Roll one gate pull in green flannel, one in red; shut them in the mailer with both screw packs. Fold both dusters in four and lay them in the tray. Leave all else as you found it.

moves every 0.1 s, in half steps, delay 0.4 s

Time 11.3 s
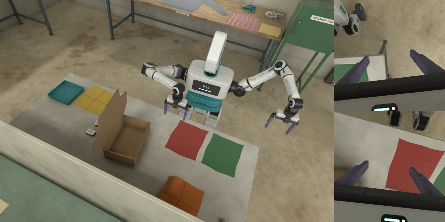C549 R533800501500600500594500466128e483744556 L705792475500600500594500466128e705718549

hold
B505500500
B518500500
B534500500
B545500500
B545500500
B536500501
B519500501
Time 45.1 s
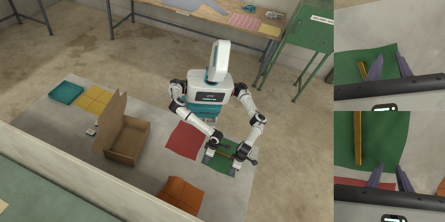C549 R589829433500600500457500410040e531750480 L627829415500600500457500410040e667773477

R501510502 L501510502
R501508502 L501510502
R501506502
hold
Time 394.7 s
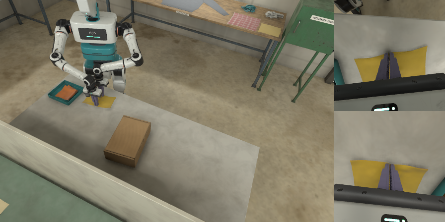C549 R382833548501600504402500522004e317754583 L388832574499600495598500478004e460749591

R500466500 L502466499
R500466500 L502466499
R500466500 L501466502
R500466500 L500466500
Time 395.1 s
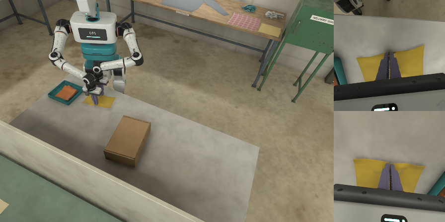C549 R382828548501600504402500522004e317752583 L387828574499600495598500478004e461747591

R500466500 L500466500
R500468500501500502500 L498466501
R500466500 L500466500
R500466500 L500468500
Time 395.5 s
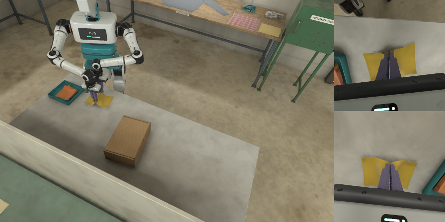C549 R382821548501600504402500522004e316749582 L388821574499600495598500478004e462743590

R500466500 L500466500
R500466500502498499500 L500466500500498500500
R500466500 L498466501
R502466499500498500500 L499466498500498500500
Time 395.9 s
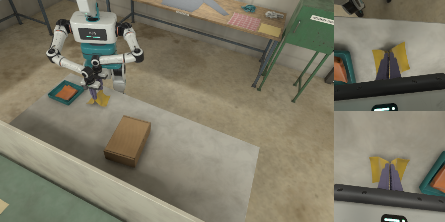C549 R382812548501600505402500522004e315744581 L388812574499600495598500478004e462739590

R502466499500498500500 L498468501500498500500
R503468500500494500500 L500468500500494500500
R504468499500488500500 L500468500500488500500
R509470498500484500500 L502470499500484500500
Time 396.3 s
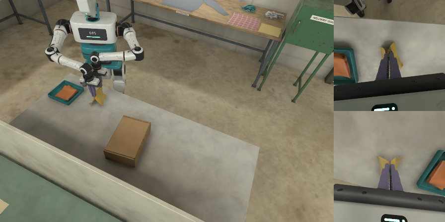C549 R382806547501600505402500521004e315741580 L387805574499600495598500479004e462736590

R512472499501484502500 L502470499500484500500
R515470496500484500500 L502470499500484500500
R519470498500484500500 L502472499500484500500
R520474497500484500500 L500474497499484498500
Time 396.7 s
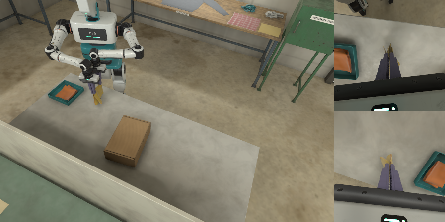C549 R383798547501600505401500513004e317736580 L387798574499600495599500487004e462732590

R521476494500484500500 L500476497499484498500
R515482496500488500500 L499482498500488500500
R512488499500492500500 L502488499500492500500
L502494499
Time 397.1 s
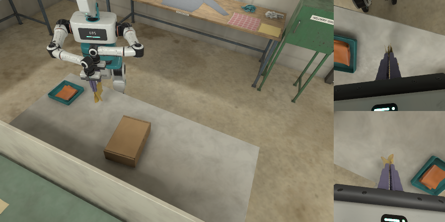C549 R386792547500600506400500503004e321733580 L388792573500600494600500497004e462729590

hold
hold
R500500500
hold
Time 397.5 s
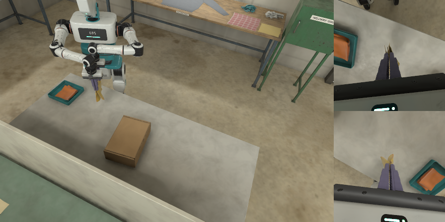C549 R389789546499600506400500494004e326731581 L388789573501600494600500505004e461727590

hold
hold
hold
hold
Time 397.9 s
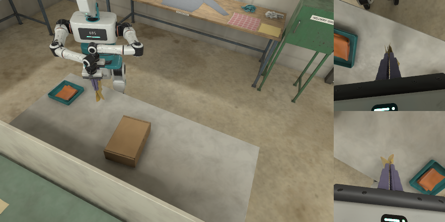C549 R389789546499600506400500495004e326731581 L388788573501600494600500505004e461727590

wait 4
B500500495
B500500483
B500500468
R496500498 L497500500 B500500454
B500500442
R497500500 L497500500 B500500434
B500500430
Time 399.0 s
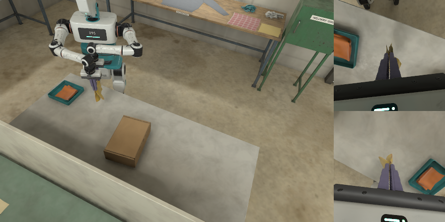C549 R385789546499600506400499498004e324730582 L385788572500600494600500502004e460727588

R498500501 L498500501 B500500429
B500500432
B500500437
B500500446
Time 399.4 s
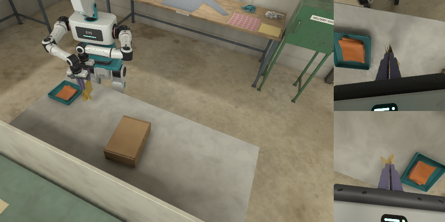C549 R362789545501600506401500516004e309731591 L366789572499600494599500484004e444727574

B500500458
R503500500 L502500499 B500500472
B500500487
R503500498 L504500499
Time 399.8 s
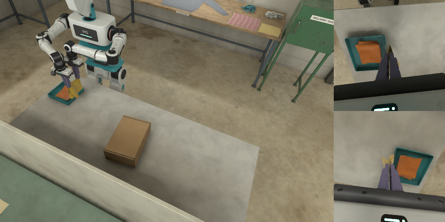C549 R336789550502600506406500535004e294731606 L346789575498600494594500465004e422727561

hold
hold
hold
hold
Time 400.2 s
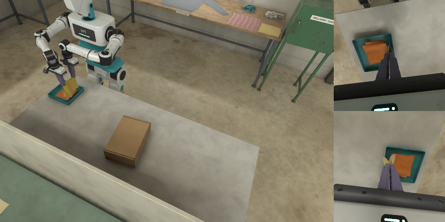C549 R328789553502600506409500542004e288731613 L339789577498600494591500458004e412727557

hold
hold
hold
R500500500
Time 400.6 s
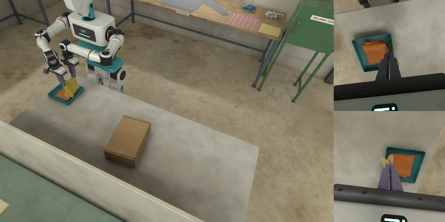C549 R328789553502600506409500542004e289730613 L340789577498600494591500458004e413727557

hold
hold
hold
hold
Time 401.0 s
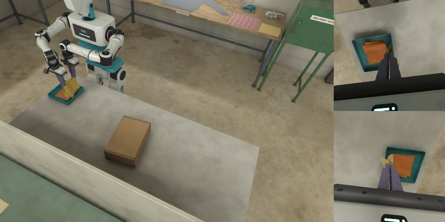C549 R328789553502600506409500542004e289730613 L340789577498600494591500458004e412727557

hold
hold
hold
hold
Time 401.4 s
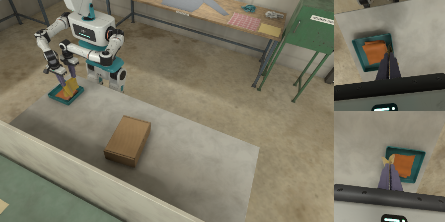C549 R328789553502600506409500542004e289730613 L340789577498600494591500458004e412727557

hold
hold
R500506500 L500506500
R500512500 L500512500
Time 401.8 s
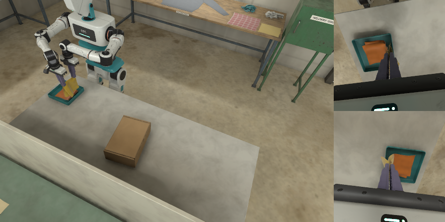C549 R328789553502600506409500542004e289731613 L340789577498600494591500458004e412727557

R500518500 L500518500
R498522501 L501524502
R500526503 L500526503
R500526503 L498526501
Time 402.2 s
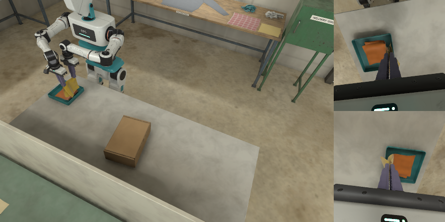C549 R328789553502600506409500542004e289731613 L340789577498600495591500458004e412727557

R498526501 L497526502
R497524502 L497524502
R491522504 L489522506
R483520508 L482520509
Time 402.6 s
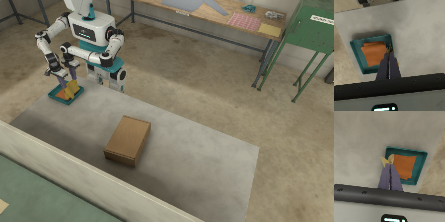C549 R328795553502600506409500542004e288734613 L340795577498600495591500458004e412730557

R477518510499500498500 L480516510
R478514511498500497500 L480514510499500498500
R477510510498500497500 L477512510498500497500
R477508510499500496500 L476510511498500497500
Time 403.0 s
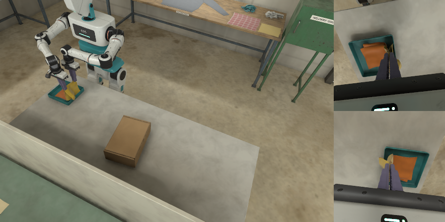C549 R326800554502600506409500542004e285737614 L337800578498600495591500458004e410733558

R476508511499500496500 L476508511499500496500
R476508511499502496500 L477508513499502496500
R477510513498502494500 L478510511498502497500
R478512511498500494500 L478510511496500495500
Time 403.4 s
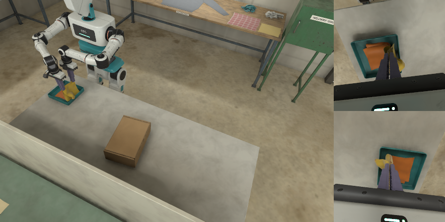C549 R321803556505600504409503542004e278739617 L332803581500600493591497458004e403734559

R479512508 L478512511496500495500
R479512508499500496500 L479512508498500497500
R479514508496500495500 L479514508498500497500
R480514510496500495500 L480514510498500494500
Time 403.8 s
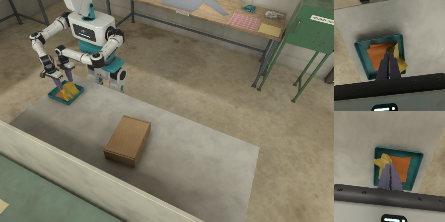C549 R316805559509600502410507542004e272741622 L328805583504600492591493458004e395734561

R480514510498500494500 L480514510498500494500
R479514508498500494500 L480514510498500497500
R480516510498500494500 L480516507498502497500
R482518509496500495500 L482518509498502497500
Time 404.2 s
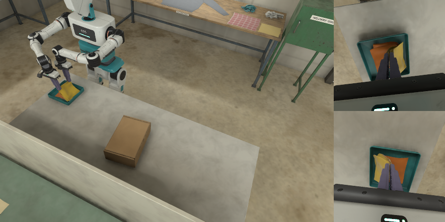C549 R312808561512599501410510542004e266743626 L323808585507599490590489458004e388735564

R482518509496500495500 L482518509496500495500
R482518509499500496500 L482518509496500495500
R482518509499500496500 L482518509499500496500
R483518508498500494500 L483518508499500496500
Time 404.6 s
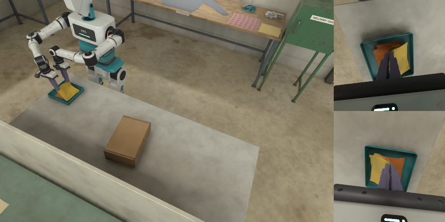C549 R308811563516599499410514541004e263745629 L319811587510599489590486458004e383736567

R483518508 L483518508498500497500
R483520508498500497500 L483520508498500497500
R483522508498500497500 L483520508498500497500
R483522508 L483520508
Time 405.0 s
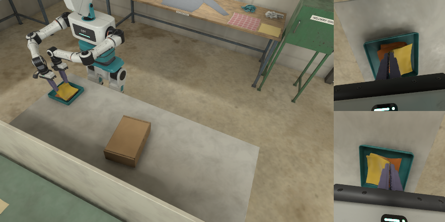C549 R303815565520598497411519541004e258749634 L315815589515598487589481459004e375739572

R485522506499500498500 L485522506499500498500
R485522506499500498500 L486524505
R486522505 L486522508
R489522506 L489520506
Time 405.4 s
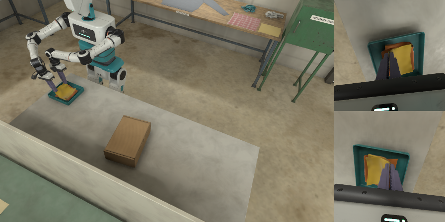C549 R300820567522598496411521541004e255751638 L311820591517597486589479459004e370741577

R492516503 L492516503
R494510502 L494512502
hold
R500502500
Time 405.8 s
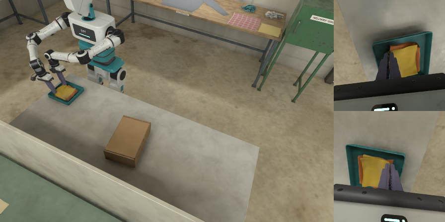C549 R297825568523597496411522540004e254753640 L308825592518597485589478459004e367744580

hold
hold
R500500500
hold
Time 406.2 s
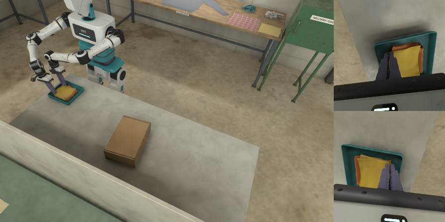C549 R296826568522597496411522541004e254754641 L308826592517597485589478459004e366745581

hold
L500500500499500498500
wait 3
R498500501500500500514 L498500501500500500514
R497498502 L497498502
R494496502 L494496502501500502500
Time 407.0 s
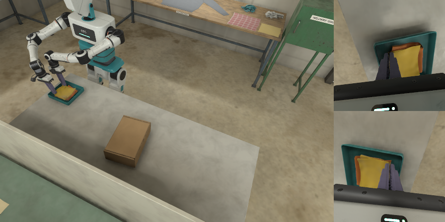C549 R296826568522597496411522541004e254754641 L308826592518597485588477459004e366745581

R496494501501500502500 L494494502
R497492502 L496492501501500502500
R497490502501500502500 L497490502501500502500
R496490501501502502500 L498490501502500503500
R497490500502500503500 L498492501
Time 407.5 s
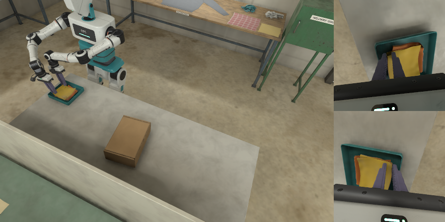C549 R296826568522597496411522541018e254754641 L307826593518597485589478459018e365745582

R498494501 L498494501501500502500
R498496501501500502500 L498494501
R498492501 L498492501500500503500
R498488501501500504500 L498488501501500504500
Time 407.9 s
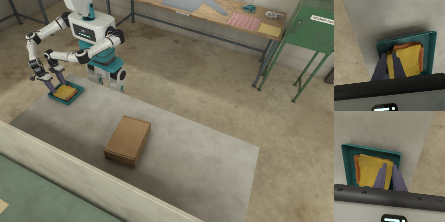C549 R295824569521598496411521541018e253752641 L306824593516598486589480459018e366744581

R497482502502500506500 L497482500504500505500
R498476501503500508500 L496476501504500505500
R498472501503500508500 L497474502503500508500
R498472501503500508500 L498472501503500508500
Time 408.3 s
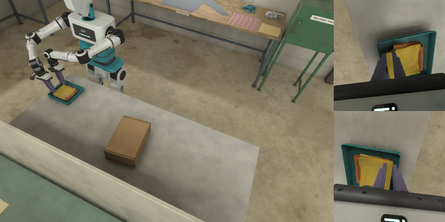C549 R294822569519598498411519541018e254751640 L306822593514598487589482459018e367742579

R498470501505500506500 L500470500503500508500
R500470500505500506500 L500470500502500506500
R500472500502500506500 L500472500504500505500
R500476500502500506500 L500476500504500505500
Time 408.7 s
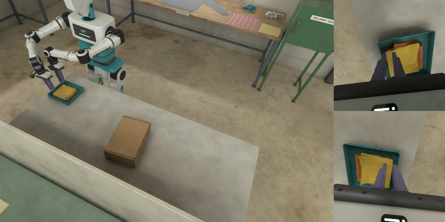C549 R294817569514599499410513542018e254747638 L305817594509599489590487458018e370740576

R500480500 L502480499504500505500
R502486499502500503500 L502486499
hold
hold
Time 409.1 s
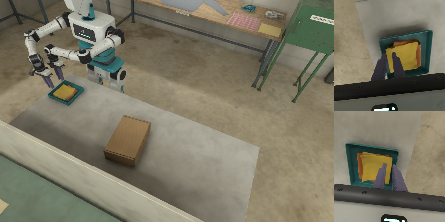C549 R294810569509600502409507542018e255744636 L305810594504600492591493458018e373737574

hold
R494494502500500500540 L508494501501500502540
R491486504501500502540 L520486500501500502540
R489476508500500503540 L532476499501500502540
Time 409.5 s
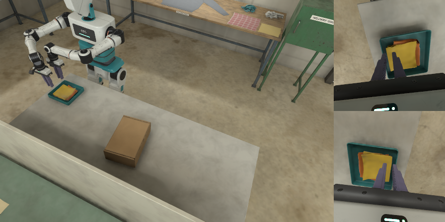C549 R294808569507600503409505542018e256743635 L305808593503600493591495458018e374736573

R485470514500500503540 L539470498501500502540
R480466517501500504540 L546466498504500502540
R480466520501500504534 L550466500504500502540
R483468523501500504500 L554468499504500502534
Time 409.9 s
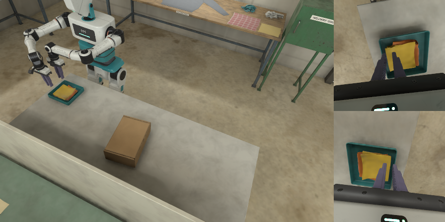C549 R293806570506600503409504542023e255741636 L308806593502600493591496458018e378735570

R482470526501500504500 L554470499504500502500
R485472526500500503500 L556472498
R486474528 L556476498502500499500
R488476534498500501500 L557476499503500498500
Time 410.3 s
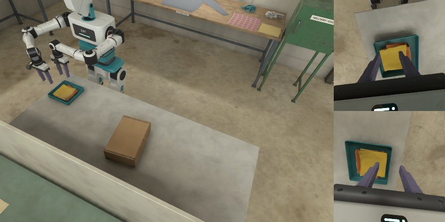C549 R289799574503600503409502542085e252738639 L318799593499600495591499458059e388732564

R489476538 L559476498
R491478542 L560478497
R494478545500500500500 L560480497503500498500
R495480549 L562480499
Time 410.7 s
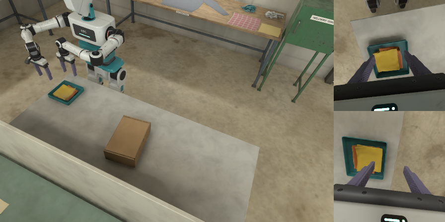C549 R286793579501600502409500542090e249736643 L329793593498600497591501458090e397730561

R494482552498500501500 L560482497
R497486552 L558486497
R499488548 L553488497503500498500
R499490538 L542490499
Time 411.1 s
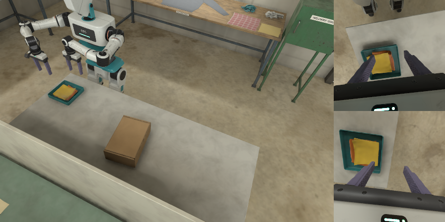C549 R284788588501600501409500542090e244734650 L342788592498600498591501458090e409728558

R499494528 L530494500
R499498516 L514498499
L504500499
hold
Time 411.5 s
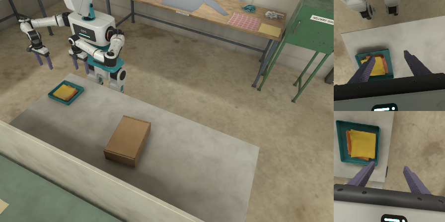C549 R283785599500600500409500542090e240733659 L354785592499600500591501458090e421727557

hold
hold
hold
hold
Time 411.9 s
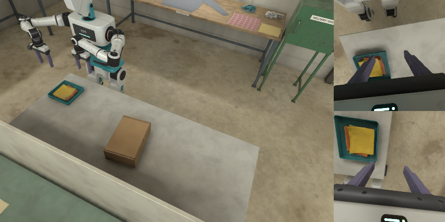C549 R283784603500600500409500542090e239733662 L359784592499600500591501458090e425727557

hold
hold
hold
hold
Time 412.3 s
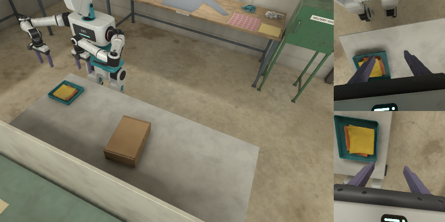C549 R283784603500600500409500542090e239733662 L359784592500600500591500458090e425727557

hold
hold
hold
hold
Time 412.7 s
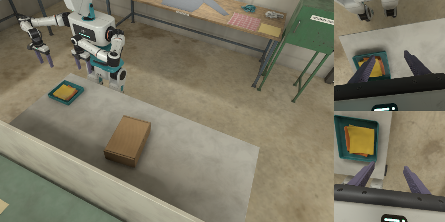C549 R283784603500600500409500542090e239733662 L359784592500600500591500458090e425727557

done
